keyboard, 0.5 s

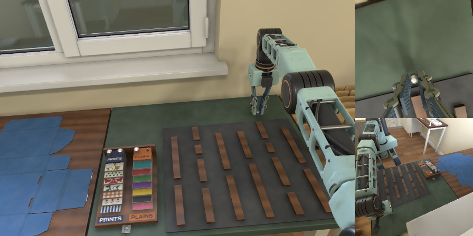R 271 662 874, 0 100 0, 100 0 7, 15. Camera 703, -3 62 78, 100 5 0

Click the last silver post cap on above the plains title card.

> a70 r49 s38 x7
